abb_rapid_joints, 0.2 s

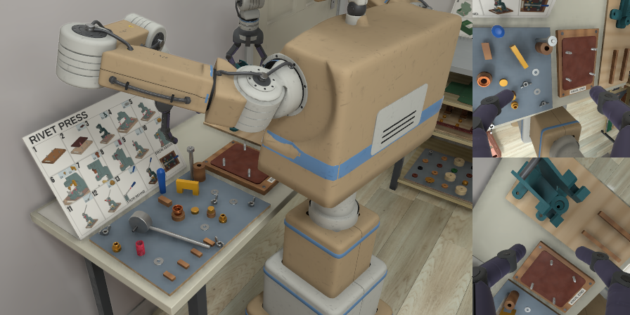R joints 119 2 -128 73 -65 28 -65, 494 -162 251, 13 -8 -99, -70 -71 -4, 58, tips 0 -38 146, 0 37 147. L joints 116 49 -112 123 -53 15 -93, 357 189 247, 7 -42 -91, 15 -89 42, 90, tips 0 54 146, 0 -53 147. Torso joints 560. Base. Camera -500 814 853, 60 -57 -56, -68 -73 0
T_ROB_R: MoveAbsJ [118.9,2.3,-127.6,73.2,-64.5,28.4,-65.5], vmax, fine, tool0;
T_ROB_R: g_MoveTo 57.8;
T_ROB_R: Set_thumb [0.0,-37.9,146.0];
T_ROB_R: Set_index [0.0,36.5,146.8];
T_ROB_L: MoveAbsJ [116.2,49.1,-112.3,122.6,-53.3,14.8,-93.0], vmax, fine, tool0;
T_ROB_L: g_MoveTo 89.6;
T_ROB_L: Set_thumb [0.0,53.6,146.4];
T_ROB_L: Set_index [0.0,-52.6,146.7];
Set_torso [559.5];
Set_base [0.0,0.0,0.0];

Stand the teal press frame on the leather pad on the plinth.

T_ROB_R: MoveAbsJ [118.5,4.3,-128.6,68.9,-63.6,27.5,-87.1], vmax, fine, tool0;
T_ROB_R: g_MoveTo 58.1;
T_ROB_R: Set_thumb [0.0,-37.6,146.3];
T_ROB_R: Set_index [0.0,36.7,146.9];
T_ROB_L: MoveAbsJ [116.3,49.2,-112.3,122.6,-53.4,14.9,-93.0], vmax, fine, tool0;
T_ROB_L: g_MoveTo 90.0;
T_ROB_L: Set_thumb [0.0,53.1,146.3];
T_ROB_L: Set_index [0.0,-52.7,146.6];
